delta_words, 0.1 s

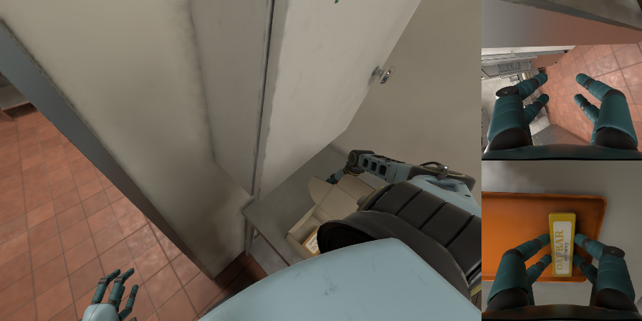R 446 734 432, 0 100 0, -68 0 73, 31, tips 19 -23 131, 19 25 131, -19 25 131, -19 -23 131. L -317 598 58, -5 58 82, 4 82 -58, 40, tips 19 28 131, 19 -28 131, -19 -28 131, -19 28 131. Base. Head -31 50. Camera 754, 0 77 64, 100 0 0

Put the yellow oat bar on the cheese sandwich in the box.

R right 0 close 17t500509497i500485496m500486496r500513496 L right 0 open 1t500500500i500500500m500500500r500500500 B500500500 E501500
